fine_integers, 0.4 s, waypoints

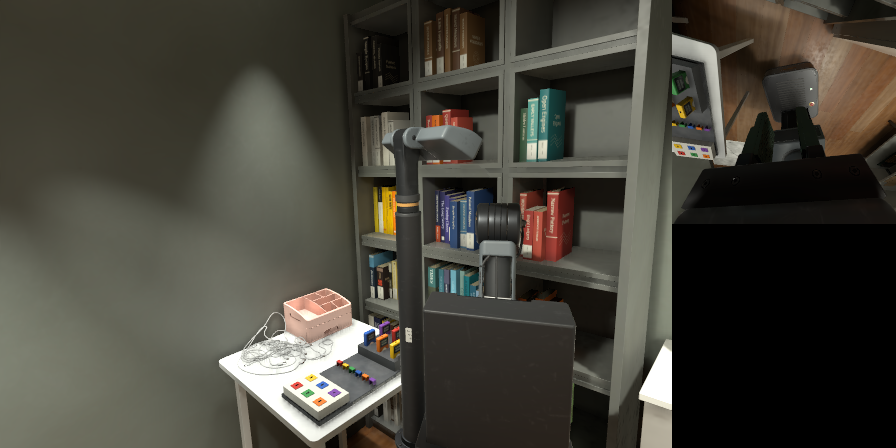R 439 1 286, 0 0 -100, 0 -100 0, 30. Base. Camera -819 -14 762, 90 40 -18, 40 -91 -6
43885,57,28602,31394,-6,-44,2997,0,0,0

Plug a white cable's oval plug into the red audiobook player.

43885,74,28596,31416,1,-2,2997,3993,504,2606
